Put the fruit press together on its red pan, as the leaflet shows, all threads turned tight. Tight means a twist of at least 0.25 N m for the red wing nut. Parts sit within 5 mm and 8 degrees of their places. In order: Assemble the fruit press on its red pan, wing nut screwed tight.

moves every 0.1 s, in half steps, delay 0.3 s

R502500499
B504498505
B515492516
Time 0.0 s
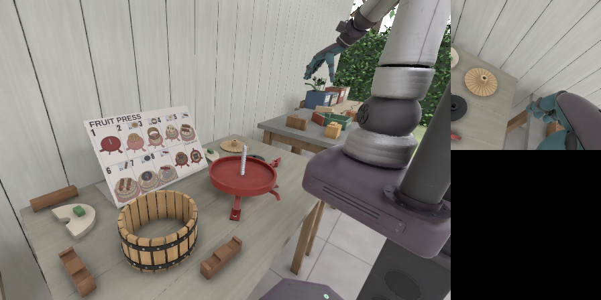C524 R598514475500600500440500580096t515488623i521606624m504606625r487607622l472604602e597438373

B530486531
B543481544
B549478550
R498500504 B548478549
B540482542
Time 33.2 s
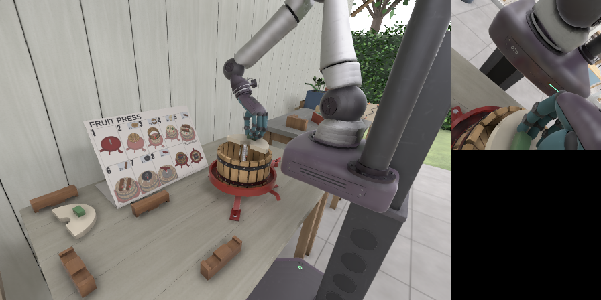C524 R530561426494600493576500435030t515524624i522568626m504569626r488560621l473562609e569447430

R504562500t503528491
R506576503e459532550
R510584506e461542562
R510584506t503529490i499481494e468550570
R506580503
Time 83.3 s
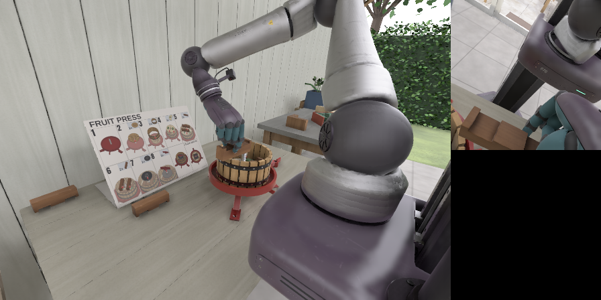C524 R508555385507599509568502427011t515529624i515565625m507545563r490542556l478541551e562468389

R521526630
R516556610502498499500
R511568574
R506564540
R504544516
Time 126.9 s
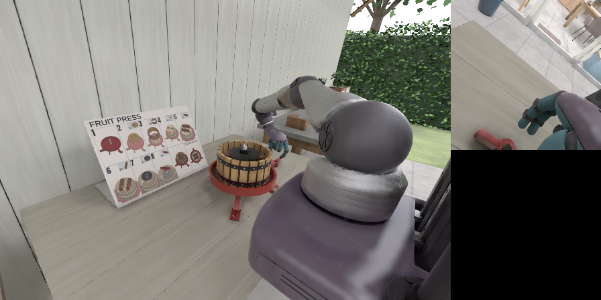C524 R569603475500600499576499435042t515518624i524575625m506575626r490540566l479539560e563522410

hold
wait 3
R500496496
hold
hold
hold
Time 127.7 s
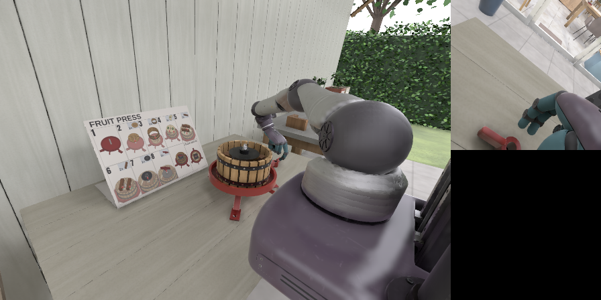C524 R568604475501600500576499435042t515518624i524575625m506575626r490540566l479539560e562523410

R499500498
R499514498
R500530500
R502544499501500502500
R502548499
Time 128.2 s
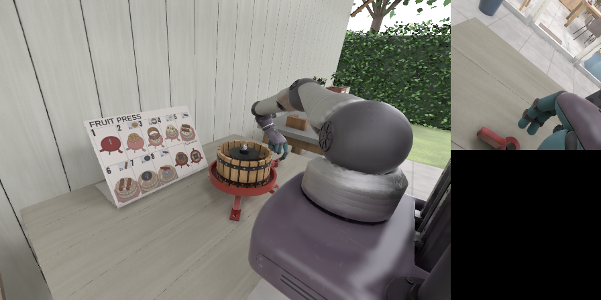C524 R568605475500600500576499435042t515518624i524575625m506575626r490540566l479539560e562523410

R502534499
hold
hold
hold
hold
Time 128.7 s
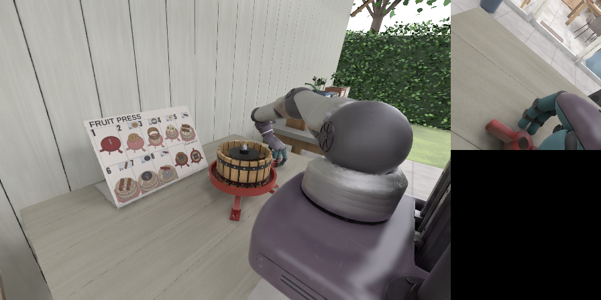C524 R568612476500600500576500435042t515518624i524575625m506575626r490540566l479539560e561529411

Rt500506500i500494500m500493500
Rt500512500i500488500m500487500
Rt500512500i500488500m500487500
Rt500509500i500494500m500494499
Rt500506498i499496499m500496498
Rt502522492i498490496m500489494r500500497l500500498
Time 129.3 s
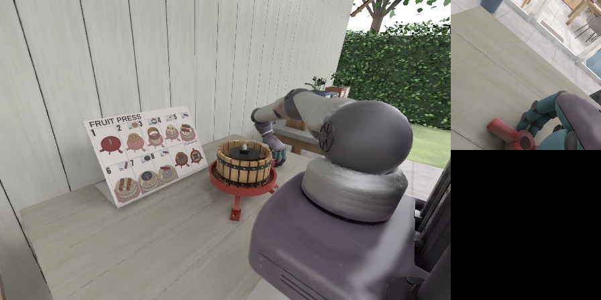C524 R568613476500600500576500435027t515526625i524567626m506567626r490540566l479539560e560530411

R500496496t504534486i497483494m499483492l501500497
R501480497t504537484i497482493m499482491r500500497
R501460497500498500500m499481491r500500497l501501497
R501426497500494500500t504536484i498481493r500500497
R501396497500488500500r500500497l500500498
R497372490500482500500i498482493r500500497l500500498
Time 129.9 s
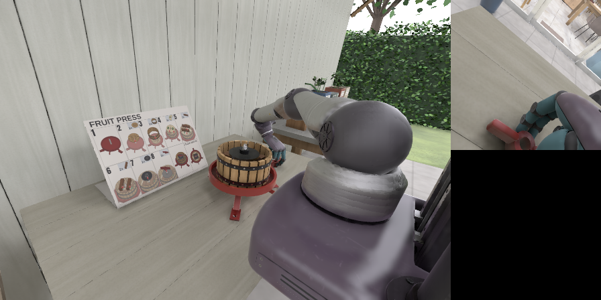C524 R568612476500600500576500435022t515528624i523565625m506565625r490540563l479539557e561528411

R490362482500480500500t503534485i497483494m500482492l500500498
R478362469500478500500
R464370451500478500500t503532486i496484494r500501498l500501498
R448384433500478500500
R437400418500478500500t504531487m499483492
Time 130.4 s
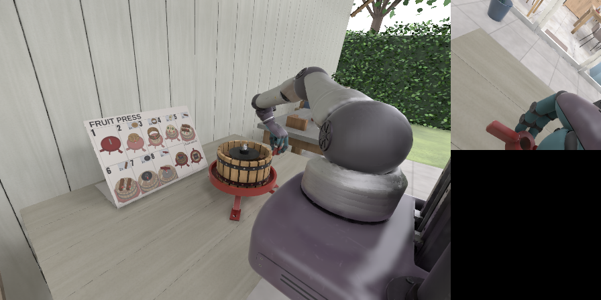C524 R568593475500600500581500441022t515528624i525564625m506565625r490540559l479540553e566512409

R426418406500478500500t504532487r499501499l500501499
R420434398498478501500
R417444393498478501500t504533486i498483494m500482492r500502499
R413452390498478501500
R412454388500478500500
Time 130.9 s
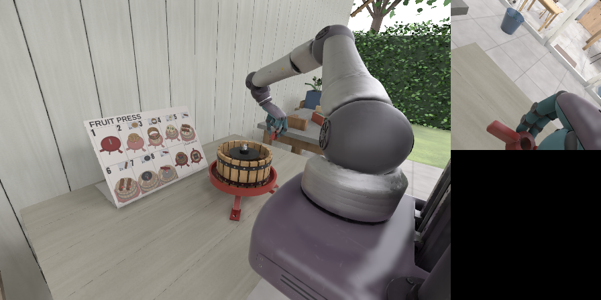C524 R556570461500600501590501456022t515528624i523565625m505565625r490541556l478541551e571483398

R412456388500478500500
R412456388500478500500
R413458390498478501500
R415468394498478501500
R421484402498480501500
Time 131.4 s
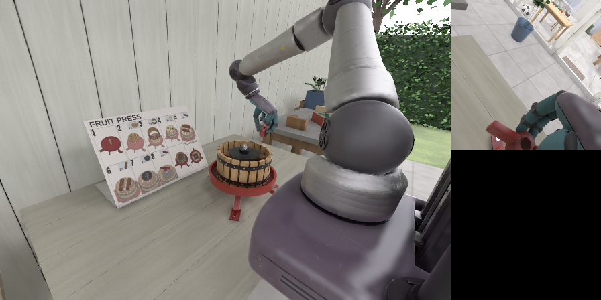C524 R539560439500600501596500471022t515528624i523565625m505565625r490543556l478542551e568469388

R441504425500484500500
R463520452500490500500
R484520475
R494512489
R500502496498498501500e502508508
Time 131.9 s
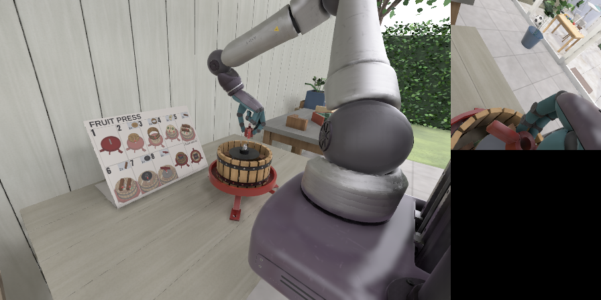C524 R523557420500600501599500484022t515528624i523564625m505565625r490543556l478542551e562463384

hold
hold
hold
hold
hold
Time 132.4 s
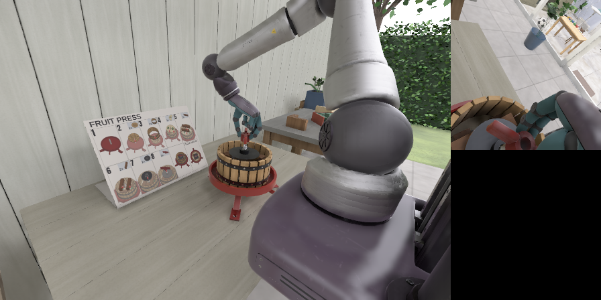C524 R522559418500600500599500486022t515528624i523565625m505565625r490543556l478542551e562464385

hold
R502498499
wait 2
R504508500t503533486
R505518502498500501500
R505524502
R503524501498504501500
R502516499500528500500
R504508498500556500500
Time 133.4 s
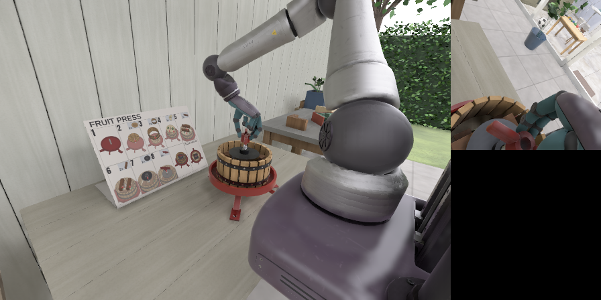C524 R522561419499600499599501486022t515528624i523564625m505565625r490543556l478542551e562466386

R504502498500592500500
R504502498501618502500
R504502498501634502500
R504502498501638502500
R504502498498628501500e554522507
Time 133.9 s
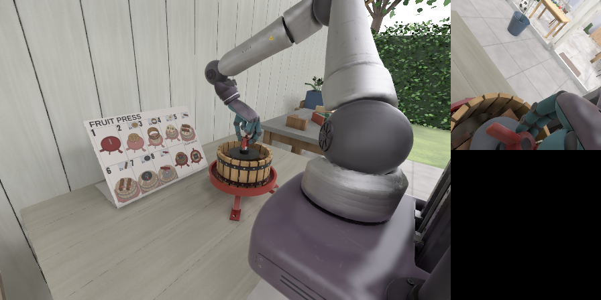C524 R522564419499600500589501455022t514528624i523564625m506565625r490543556l478542551e562469390

R504502498498610501500e571530509
R502502499498574501500
R502500499
hold
R502500499501506502500
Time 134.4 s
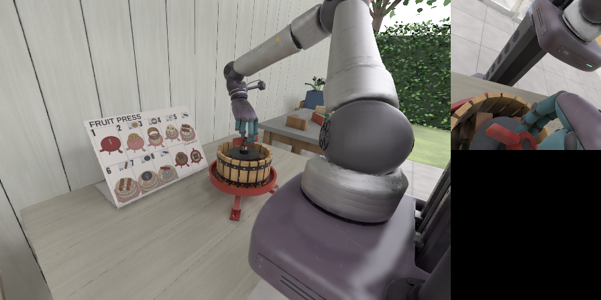C524 R523564419499600501524501403022t513528624i523564625m506566625r490543556l478542551e572473391

Rt507533486
hold
R500502500t503518495i499492498m500490497
Rt499500500i500499500m500499500
R502502499502500499500t499498500i500502500m500502500
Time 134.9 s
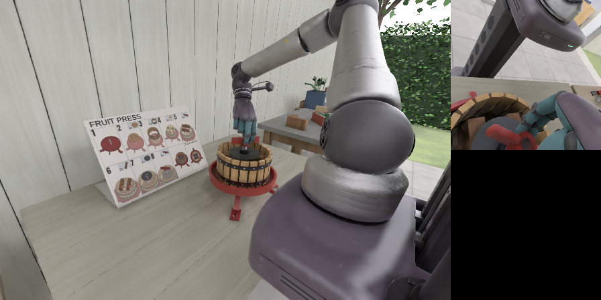C524 R523564419498600500513501401022t513528624i523564625m506566625r490543556l478542551e573474391

Rt500496500i500504500m500504500
Rt501490500i500510500m500507499r500499502l500499501
Rt502479500i500519500m500522499r500497503l501497503
Rt502472501i499528501m500527500r500498506l501498505
Rt502476500i500530499m500522501r500499504
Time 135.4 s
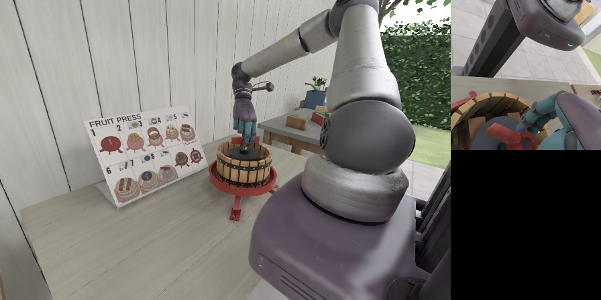C524 R523564419499600501512501401030t512524624i524568625m506570626r490543556l478542551e573474391

Ri500519498m500518500l500500502
R504498495t500491498r500500502l500500502e510506501
R520498491e529508498
R542498482t500497499r500500502l500500502e549506489
R559498459r500500502l500500502e561490469
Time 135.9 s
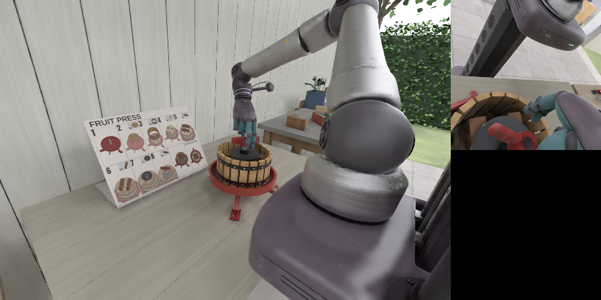C524 R523564419499600501512501401096t515492624i524605624m506603626r490540562l479539556e574474391

R565498431r500500502
R547500402r500500502l501500502e560472447
R515500385e556482456
R470502391e540506485
R433500411e509522513
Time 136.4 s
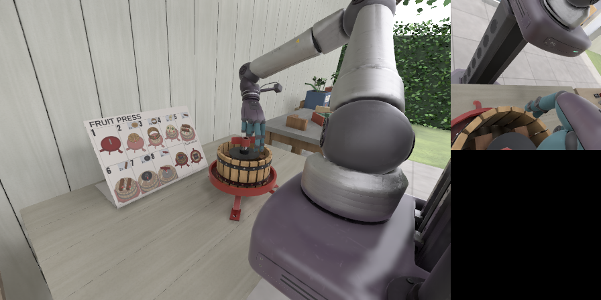C524 R532564412499600501512502401096t515488623i524606624m506607626r490540565l478539559e584471385

R405502456e483546548
R399502503t499503501e457554564
R418502554e450554563
R451502586t496501500
R503500598
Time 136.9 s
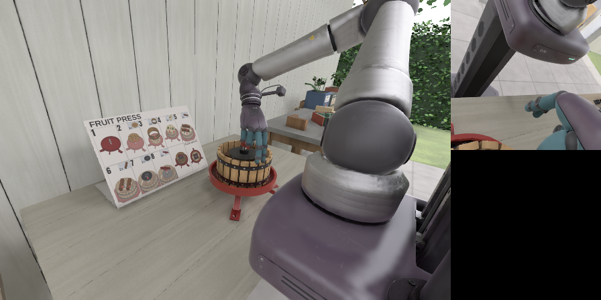C524 R523564395499600501512502401096t518487623i524606624m506607626r490540566l479539560e586476388

R549500590t497497499
R587500555t499496499
R604500512t501495499
R597500461
R571500421t503498499e564468442
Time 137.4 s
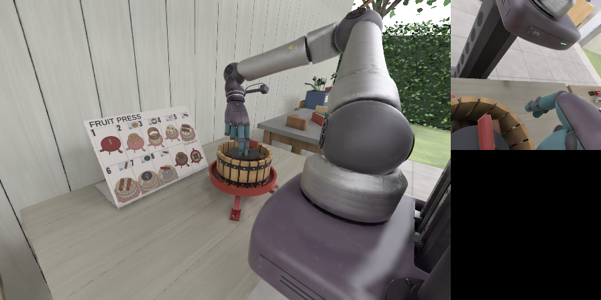C524 R519565411499600501513501401096t512491624i524606624m506607626r490540566l479539560e583482393

R524502398t504500500
R476502397
R430502422t502504502
R405502459
R398500510t499504501
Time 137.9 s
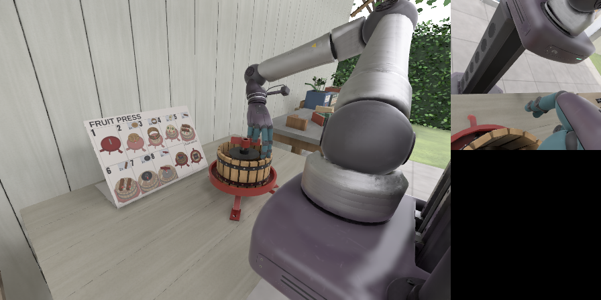C524 R533565401498600502512502401096t515484622i524606624m506607626r490540566l479539560e594477384

R413502554
R452502588t496501500
R498502601t496499499
R549500590
R585500561e544512490
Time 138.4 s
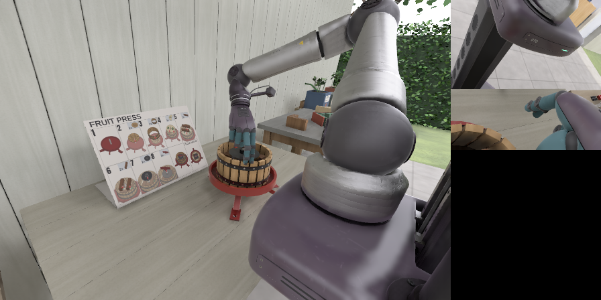C524 R518565398499600501512501401096t518490624i524606624m506607626r490540566l479539560e584478391

R603500510t500499499
R601500463t502501500
R569500422t503503501
R529500398t504503501
R476502397t503502501
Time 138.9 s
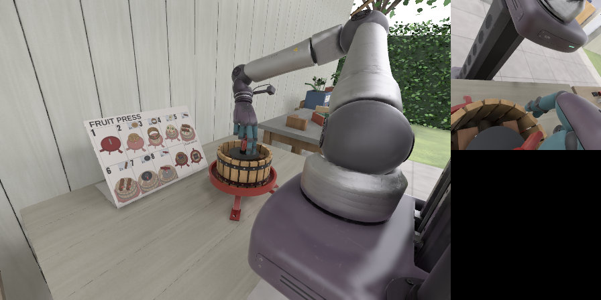C524 R527566412498600501513501401096t512490622i524606624m506607626r490540566l479539560e589481390

R435502417t502502501
R406502460
R396500506
R415502553e436538558
R447500586t497501500
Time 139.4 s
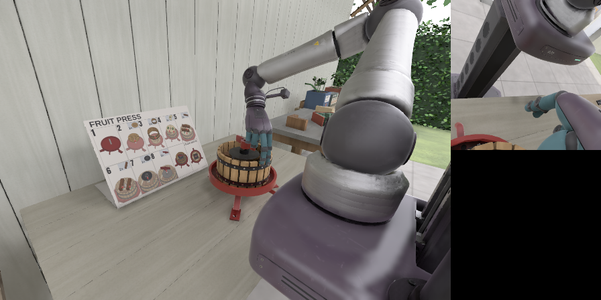C524 R528566395499600502512502401096t518491623i524606624m506607626r490540566l479539560e589476386

R499502598t496500500
R545502592t497500500
R584502559t498498500
R604500516t500497499
R599500464
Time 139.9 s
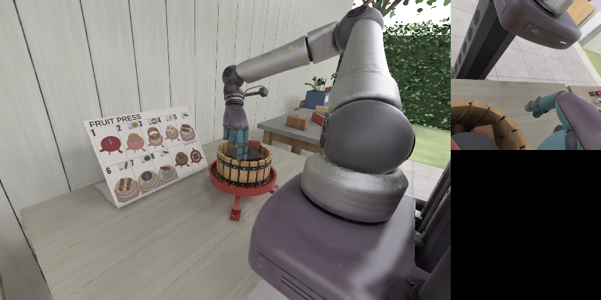C524 R516567407499600501512501401095t515496624i524606624m506607626r490540566l479539560e581483395

R575500425t503499500
R527500399t504502501e540468453
R480502397
R434502420t502502500
R407502455
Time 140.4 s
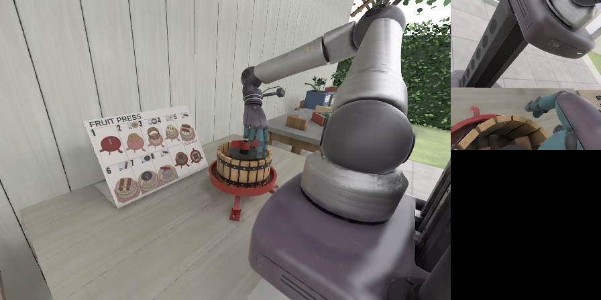C524 R533567406498600501513502401096t514491623i524606624m506607626r490540566l479539560e593478386

R398502505
R411504550t498502501
R448504585t497502501
R491506601t496501500
R532504588t497498499
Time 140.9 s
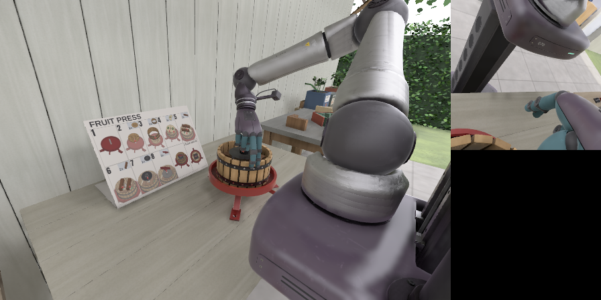C524 R520568396499600501512502401096t519494624i524606624m506607626r490540566l479539560e584479391

R558504564t498495498
R567502534
R564500513
R555500497t502499500e538496482
R548500488
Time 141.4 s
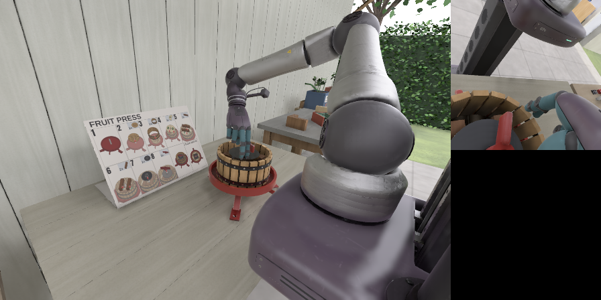C524 R519569412499600501513501401095t514496624i524606624m506607626r490540566l479539560e581483395

R541500483t507499501
R537500480
R527498483t512502502
Rt515505503
Rt517506503
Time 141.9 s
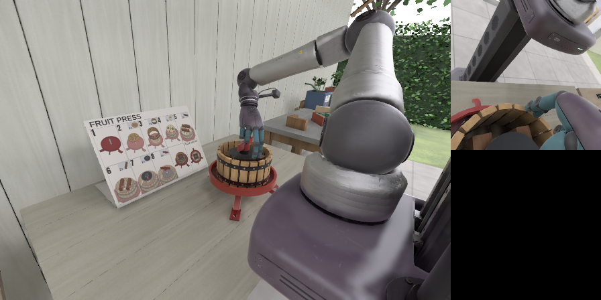C524 R529569412498600501514502401096t504488621i524606624m506607626r490540566l479539560e588482391

Rt519506503
Rt521505503
Rt528504502
Rt524504503
R515498490t530504502
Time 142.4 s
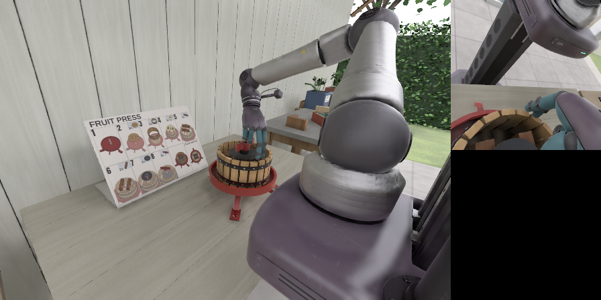C524 R530569412499600501515501401096t502487620i524606624m506607626r490540566l479539560e589482391

Rt525505502
hold
hold
Rt521507503
hold
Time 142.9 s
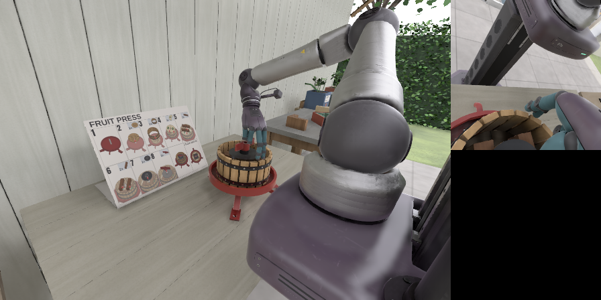C524 R530569411499600501516501401096t507484620i524606624m506607626r490540566l479539560e589482391

Rt521508503
Rt520510504
R508500498
R496498505
R485484510t519513505
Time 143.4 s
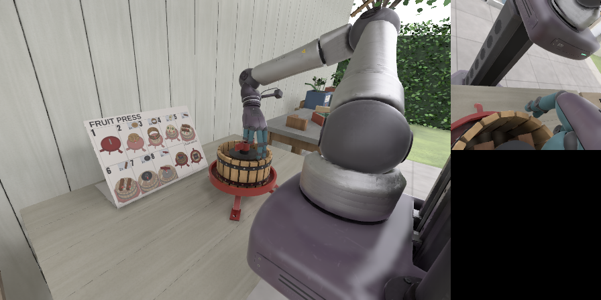C524 R531569411499600501516501401096t507480619i524606624m506607626r490540566l479539560e589481390

R478456514
R478426519
R483398523t505507502
R487386530t500502501
R488388536t495498500
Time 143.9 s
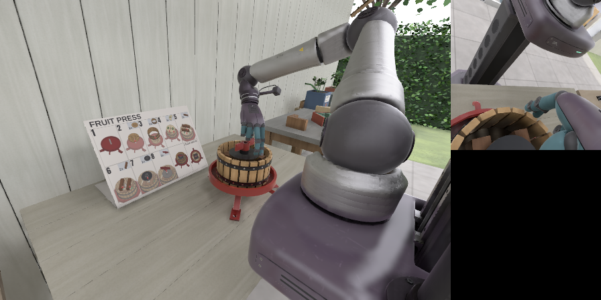C524 R528563414499600501514501401096t523489622i524606624m506607626r490540566l479539560e586480391

R492400539t495496500
R495422532
R496444523t498498500e488498502
Rt496500500e495502503
hold
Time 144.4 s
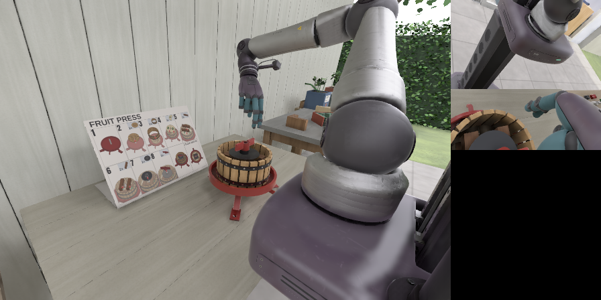C524 R526543421499600501512501401096t519488623i524606624m506607626r490540566l479539560e582474389

hold
hold
hold
hold
hold
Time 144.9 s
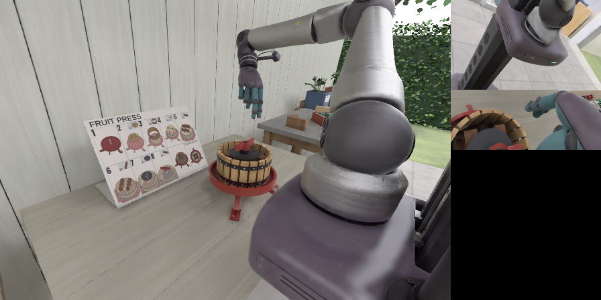C524 R525539423499600501513501401096t515488623i524606624m506607626r490540566l479539560e581474389

hold
hold
hold
hold
hold
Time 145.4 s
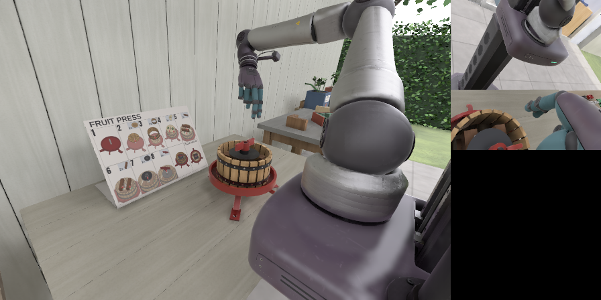C524 R525539423499600501512501401096t515488623i524606624m506607626r490540566l479539560e581474389

done
